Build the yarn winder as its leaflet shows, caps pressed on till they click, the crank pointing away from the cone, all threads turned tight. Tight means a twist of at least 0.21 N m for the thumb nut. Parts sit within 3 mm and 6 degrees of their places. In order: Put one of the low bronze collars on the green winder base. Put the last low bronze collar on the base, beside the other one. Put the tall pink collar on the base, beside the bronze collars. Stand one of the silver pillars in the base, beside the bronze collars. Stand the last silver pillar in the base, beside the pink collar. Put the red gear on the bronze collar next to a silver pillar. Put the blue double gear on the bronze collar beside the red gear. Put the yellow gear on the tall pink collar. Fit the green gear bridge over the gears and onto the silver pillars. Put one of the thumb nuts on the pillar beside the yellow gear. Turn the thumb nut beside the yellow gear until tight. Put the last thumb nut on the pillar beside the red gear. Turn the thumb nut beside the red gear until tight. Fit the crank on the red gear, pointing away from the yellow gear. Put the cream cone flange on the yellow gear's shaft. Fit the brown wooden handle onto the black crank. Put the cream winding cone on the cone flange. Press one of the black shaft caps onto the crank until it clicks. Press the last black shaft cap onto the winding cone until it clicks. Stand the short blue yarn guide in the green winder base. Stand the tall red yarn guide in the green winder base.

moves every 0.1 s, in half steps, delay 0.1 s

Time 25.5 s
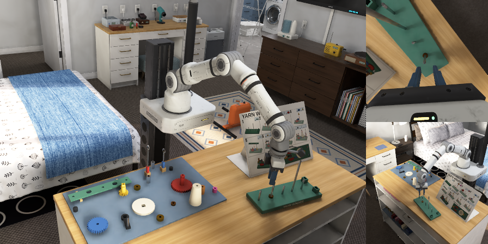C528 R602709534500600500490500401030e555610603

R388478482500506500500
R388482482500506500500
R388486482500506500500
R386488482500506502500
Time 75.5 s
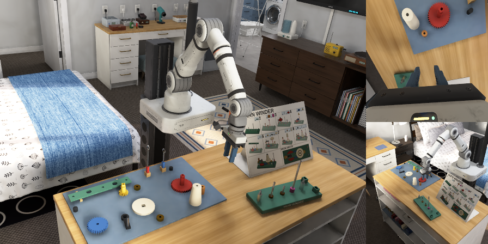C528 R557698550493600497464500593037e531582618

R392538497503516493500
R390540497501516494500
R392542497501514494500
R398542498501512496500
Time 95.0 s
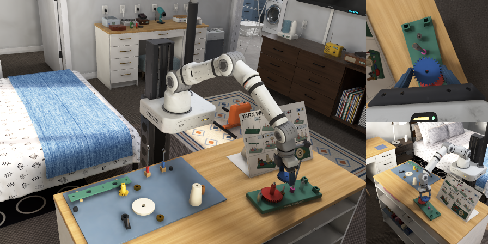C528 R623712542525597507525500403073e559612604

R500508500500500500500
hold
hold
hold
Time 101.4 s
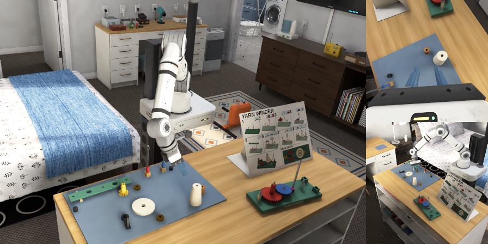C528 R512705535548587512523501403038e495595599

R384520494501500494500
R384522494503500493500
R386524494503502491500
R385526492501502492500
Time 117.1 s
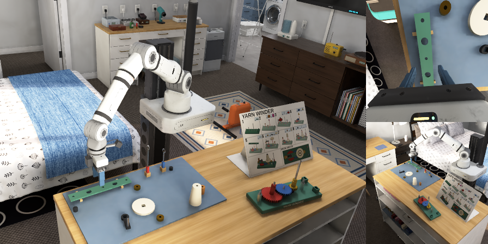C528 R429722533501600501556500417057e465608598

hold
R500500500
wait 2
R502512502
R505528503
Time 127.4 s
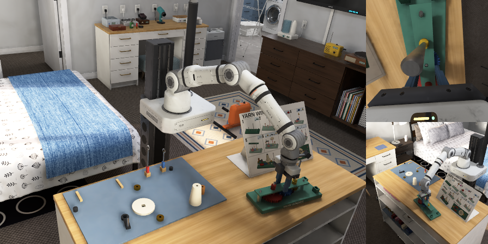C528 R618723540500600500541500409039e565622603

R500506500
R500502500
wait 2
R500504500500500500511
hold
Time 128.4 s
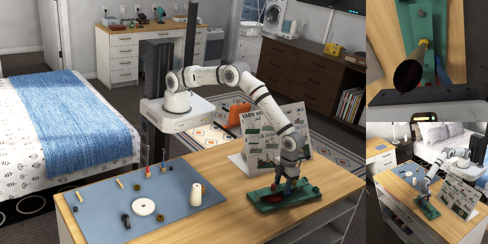C528 R619724540500600500541500409050e566623603

R500492500
R500482500
R498468500
R494456501
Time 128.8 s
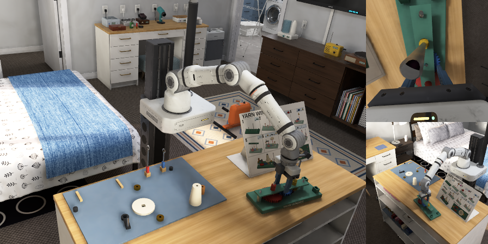C528 R619722540500600500541500409050e565622603

R483446495
R464436488
R437440476500502500497
R410456468500502502497
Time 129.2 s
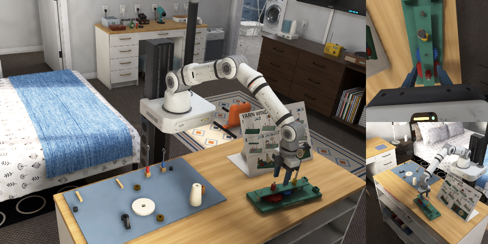C528 R614711538500600500541500409050e562615605

R395476464
R391486463
R388490461
R388490461500500500500
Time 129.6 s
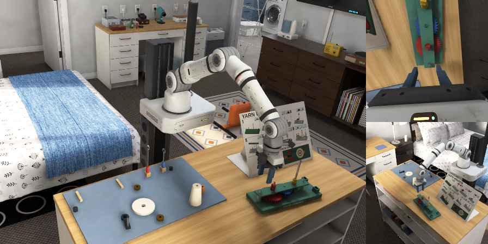C528 R593706532499600500541500409047e551607603

R388494461
R388496461
R388498461
R388500461
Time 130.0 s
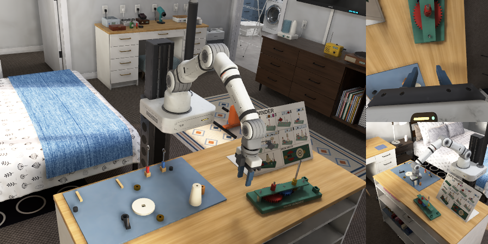C528 R570705524500600501541501409047e540603599

R388502461
R388506461
R388510461
R389514463
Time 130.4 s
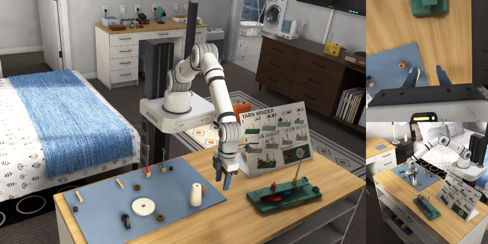C528 R548706516500600501541501409047e528603595

R391518463
R391524463
R391526463
R391530463
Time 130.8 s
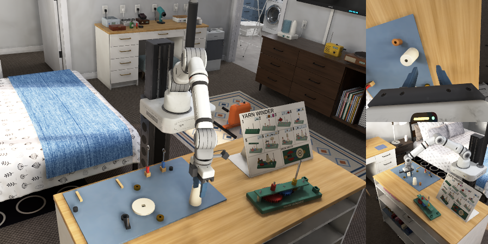C528 R526710509500600501541501409047e518607590

R393528463
R393530465
R403532467
R419540473
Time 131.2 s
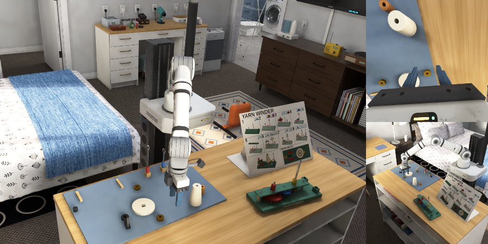C528 R504716501500600501541501409047e507614584

R444542481
R470540491
R489528498
R498514500
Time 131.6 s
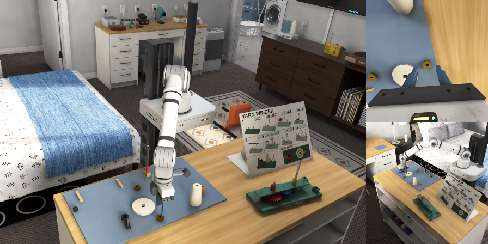C528 R494724498500600501541501409047e500623580

hold
hold
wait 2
R498510498500504500500
R498522498500508500500
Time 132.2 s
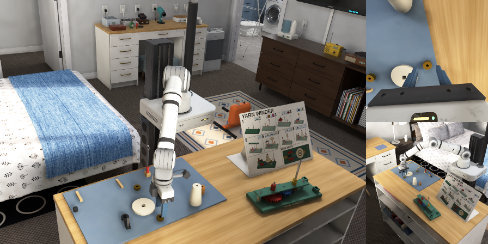C528 R494725498500600500541501409047e500624580

R498538498500508500500
R500544498
R500538500
R500524500
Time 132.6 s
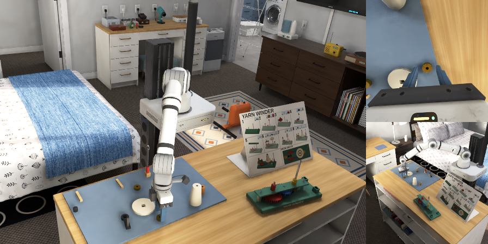C528 R494731498500600501537501407047e500628578

R500510500
hold
hold
hold
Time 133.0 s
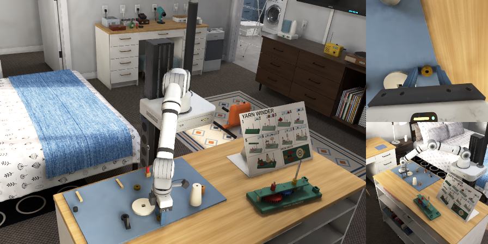C528 R494734497500600500537501407047e500630578

R498498500500500500460
R498500500500500500460
R500500500500500500460
R500500500500500500460
hold
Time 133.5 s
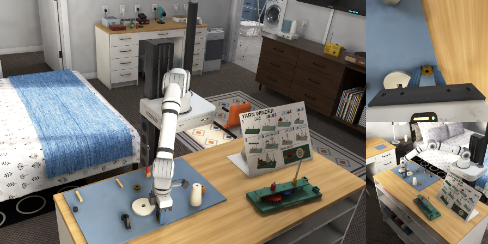C528 R494734497500600501537501407028e500631578

hold
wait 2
R500488500
R502476502
R507460503
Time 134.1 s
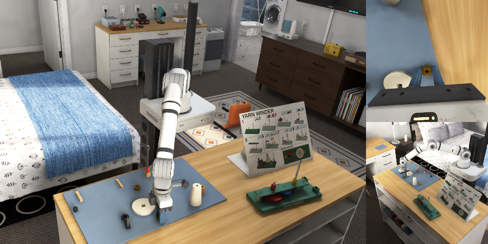C528 R494734497500600501537501407027e500630578

R515452506
R537442514500498500500
R563438524500494500500
R584436531500490500500
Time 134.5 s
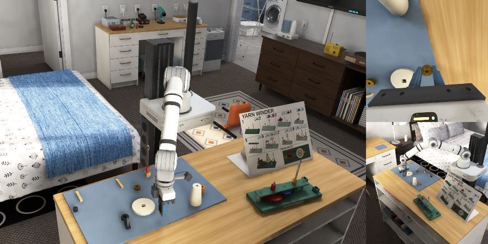C528 R497725499500600500537500407027e502623580

R591438536502488500500
R593440536502486500500
R595440537500484500500
R595442537500484498500
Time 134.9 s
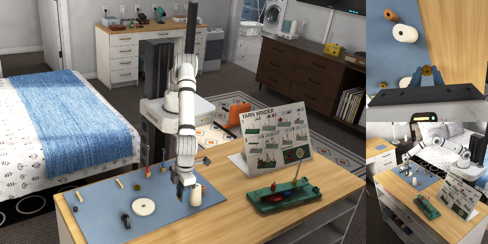C528 R515712505499600500544501410027e511611587

R595442537502484498500
R595444537502484500500
R599446537500484500500
R599450539500486500500
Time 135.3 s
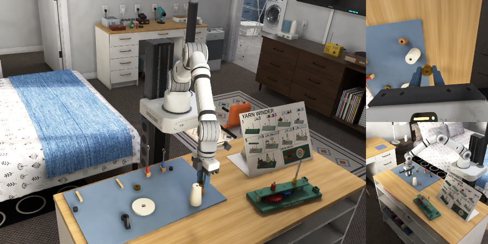C528 R534701512500600500554500416027e520601594

R599452539500486500500
R599456539502484500500
R603456538502484500500
R604462540500484498500
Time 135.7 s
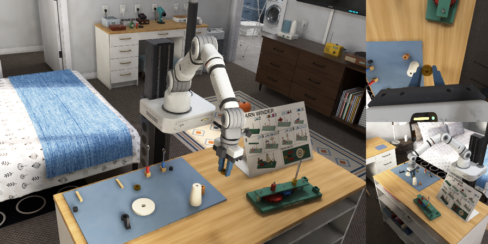C528 R554691520499600500563501422027e529596601

R604464540500484498500
R604468542500484500500
R608474541500484500500
R608480541500484500500
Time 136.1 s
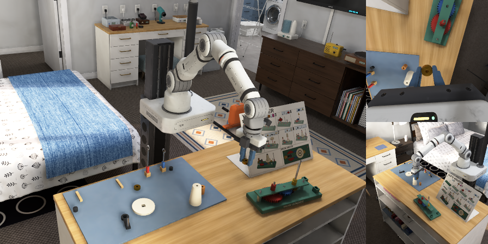C528 R575684528500600500571500430027e538594607

R608484541502486498500
R608490541502486498500
R608496543500484500500
R608502543500484500500
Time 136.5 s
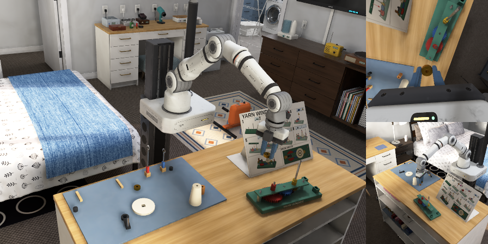C528 R597681536500600501578500437027e548596610

R610506543500484500500
R608510541500484498500
R608510541500484498500
R608510543500486498500
